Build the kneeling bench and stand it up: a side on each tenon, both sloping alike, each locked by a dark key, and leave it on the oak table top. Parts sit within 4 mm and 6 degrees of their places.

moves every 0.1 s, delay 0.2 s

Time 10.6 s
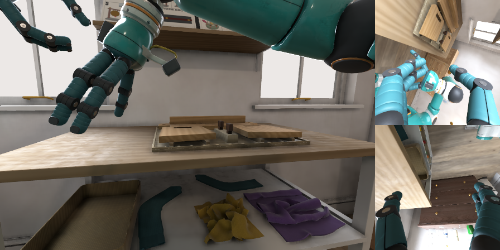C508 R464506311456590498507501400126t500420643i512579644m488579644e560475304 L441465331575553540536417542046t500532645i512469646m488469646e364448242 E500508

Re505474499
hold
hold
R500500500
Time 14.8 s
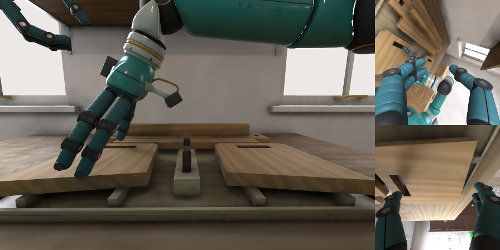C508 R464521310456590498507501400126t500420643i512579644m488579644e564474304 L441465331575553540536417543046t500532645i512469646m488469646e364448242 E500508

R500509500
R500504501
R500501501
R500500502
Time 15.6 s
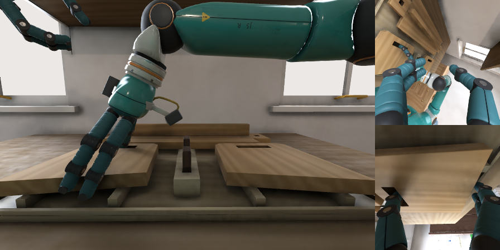C508 R464525311456590498507501400126t500423644i512577645m488577645e564476304 L441465331575553540536417543046t500532645i512469646m488469646e364448242 E500508

Rm500500501
Rt500510503i500494502m500493502
Rt500521506i500486503m500484503
Rt500529507i500478504m500476504
hold
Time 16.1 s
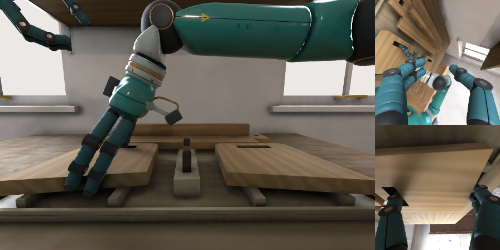C508 R464525312456590498507501400125t500426645i512567647m488569647e564476304 L441465331575553540536417543046t500532645i512469646m488469646e364448242 E500508

R500499499t500529506i500476503m500475503
R500492498
R500483497
R503472498499501501500
R509465500497502502500
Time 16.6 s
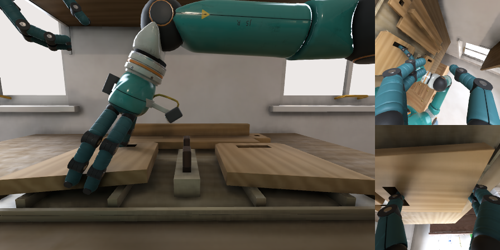C508 R464524311456590498507501400124t500426646i512567647m488568646e564475304 L441465331575553540536417543046t500532645i512469646m488469646e364448242 E500508

R518463506493505505500
R526465512489507507500
R531469518486508508500
R531473522486508508500
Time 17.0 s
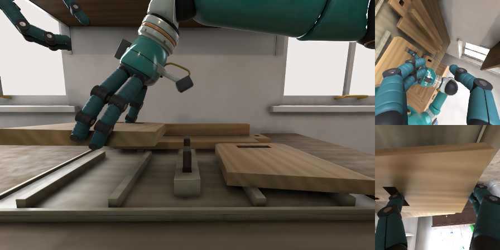C508 R470509312452587493502493400124t500427646i512567647m488568646e569470304 L441465331575553540536417542046t500532645i512469646m488469646e364448242 E500508

R531477527486508508500
R531480531486508508500 L502501499
R532482536486508508500 L513503498
R531485537487508508500 L526507496
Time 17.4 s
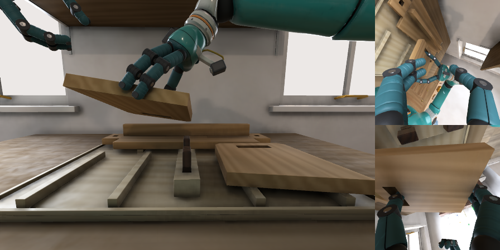C508 R483498322440578482492472404124t500426646i512567647m488568646e581472301 L441465331575553540536417543046t500532645i512469646m488469646e364448242 E500508

R525488531489506507500 L539510494
R519491524492505505500 L546512493500499500500
R512494516495504504500 L542510493
R508496510497502502500 L532508494
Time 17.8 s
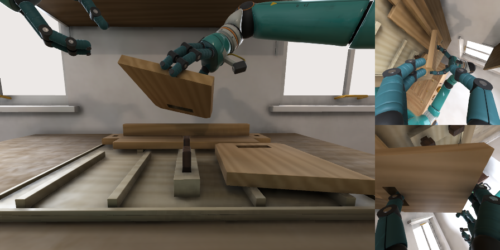C508 R496492337430566475486453413124t500426645i512567647m488568646e586474299 L456469329575553540536417543046t500532645i512469646m488469646e366448248 E500508

R504497505498501501500 L521505496
R501498502 L513503498
L507502499
hold
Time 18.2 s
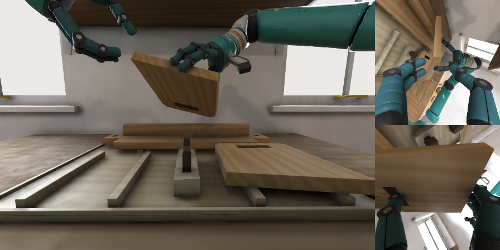C508 R498491340427564474485449415124t500426645i512567647m488568646e585474299 L466471327575553540536417543046t500532645i512469646m488469646e368448253 E500508

hold
hold
L507505504500499500500t500499500
L515511509t500497500i500502500m500502500
L521517514500499500500t500496500i500503500m500503500e512500524
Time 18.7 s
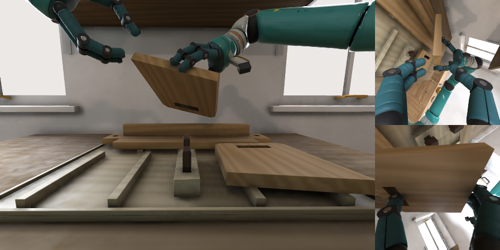C508 R498491340428564474485449415124t500426645i512567647m488568646e585474299 L468472327575553540535417543046t500532645i512469646m488469646e369448255 E500508

L524519517t500497500e515499527
L522517515501499500500t500496499i500503499m500503499
L519514512t500491498i500507499m500507499
L516511509500499500500t500499500i500501500m500501500
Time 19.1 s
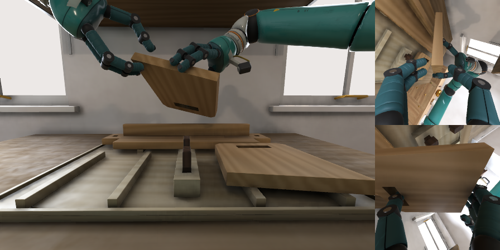C508 R498491340428564474485449415124t500426645i512567647m488568646e585474299 L477479333574553541535417543040t500529645i512472646m488472646e374448266 E500508

L514510508t500495499i500504500m500504500
L511508506t500501501i500501501m500501501
L507506504t500497500i500502500m500502500
L503503502t500502501i500500501m500500501
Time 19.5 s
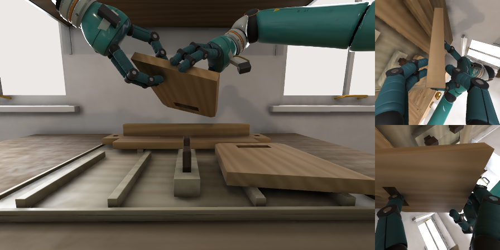C508 R498491340428564474485449415124t500426645i512567647m488568646e585474299 L483483337574553542535417544032t500524644i512475646m488475646e378449271 E500508

hold
hold
Lt500497501i500505500m500505500
Lt500489500i500513499m500513499
Lt500488500i500512500m500512500
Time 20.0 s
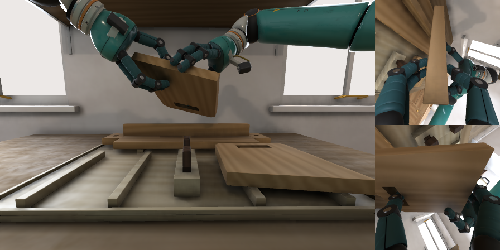C508 R498491340428564474485449415124t500426645i512567647m488568646e585474299 L485485338574553542535417544031t500525645i512476647m488476647e379449274 E500508

Lt500497499i500503499m500503499
Lt500492495i500506496m500506496
Lt500483491i500513493m500513493
Lt500480490i500516493m500516493
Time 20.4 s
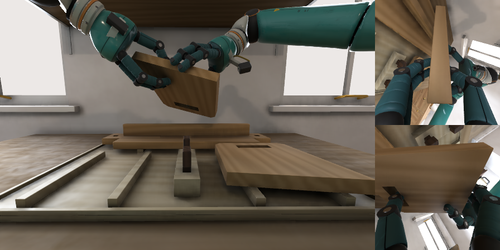C508 R498491340427564474485449415124t500426645i512567647m488568646e585474299 L485485338574553542535417544017t500517645i512484646m488483647e379449273 E500508

Rt500528507m500475504
Lt500480490i500517493m500518493
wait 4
L500498499
hold
L499498499
hold
hold
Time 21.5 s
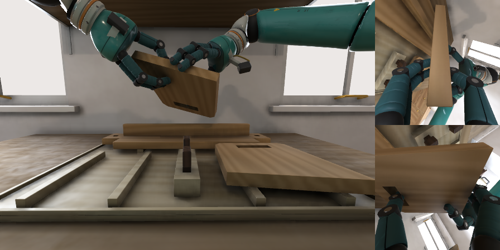C508 R498491340427564474486449415124t500426646i512567647m488568646e585474299 L485485338574553542535417544014t500516644i512484646m488484646e379449274 E500508

R501501501t500520505i500482503m500481503
Rt500507503i500494502m500494502
Rt500499500i500501500m500501500
Rt500498499i500502500m500502500
Rt500497498i500502500m500502500
Rt500496498i500503501m500503501
Rt500492496i500508498m500507498
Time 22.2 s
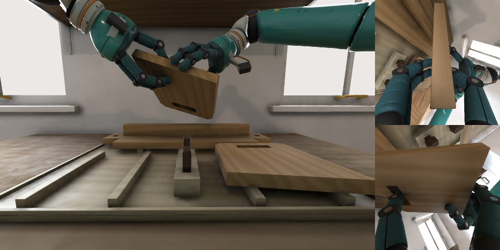C508 R498491340427564474485449415126t500424645i512570646m488572646e585474299 L485485338574553542535417544014t500516644i512485645m488484646e379449273 E500508

Rt500492495
Rt500491495
Rt500491495
Rt500491495
hold
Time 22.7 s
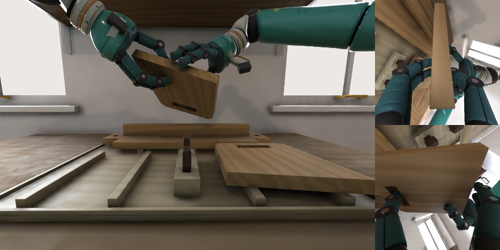C508 R498491340427564474486449415126t500421643i512578645m488579644e585474299 L485485338574553542535417544014t500516644i512485645m488484646e379449274 E500508

Rt500491494
Rt500492495
R501501501t500493496
Rt500494497
Rt500495498
R501501501t500496498
R501500502t500497499
R504493505t500497499
R508484509t500497499 L498498499
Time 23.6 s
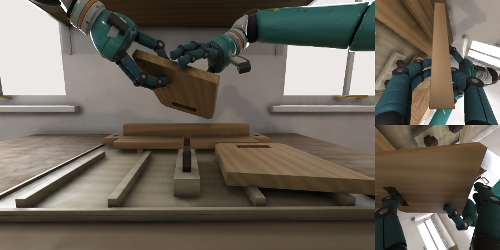C508 R498491340427564474486449415126t500421642i512578644m488579644e585474299 L485485338574553542535417544014t500516644i512485645m488484646e380449274 E500508

R509479511t500497499 L487496500498497498500
R507480510t500505504i500496502m500496502 L473495501496493496500
R505489507502500499500t500513505i500488502m500488503 L459493502495489494500
R503499505503499499500t500513504i500488502 L452491502494487493500
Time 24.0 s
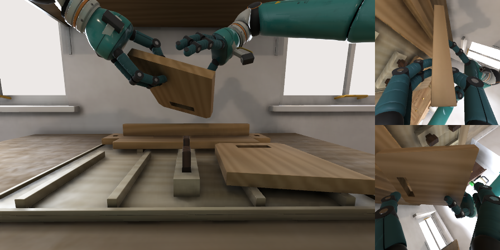C508 R501484344427564474485449415126t500418641i512578645m488579644e584471300 L481484338573553543532418547014t500516644i512485645m488485646e378449272 E500508

R504504505505499498500t500509501i500488500m500490501 L453491503492486492500
R504506506505498498500i500488500m500488500 L457493504492485492500
R505507506506498498500t500505500i500488500m500488500 L463495505492485492500
R504507506506498497500t500508500i500488500m500489500 L469496504492486492500
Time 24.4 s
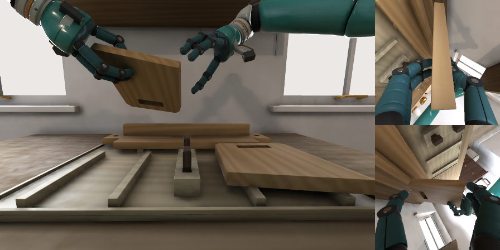C508 R503484346429567477486454412114t500432646i512563647m488565647e582469300 L461481340569550552513421560014t500516644i512485645m488485646e369450258 E500508

R504506506506499497500t500509500i500488500m500488500 L475497505492486492500
R503506506506498498500t500509500i500488500m500488500 L479498506493485492500
R503507506506498498500t500508500i500488500m500488500 L482500506493485492500
R503507506506498498500t500509500i500488500m500488500 L484500505492485492500
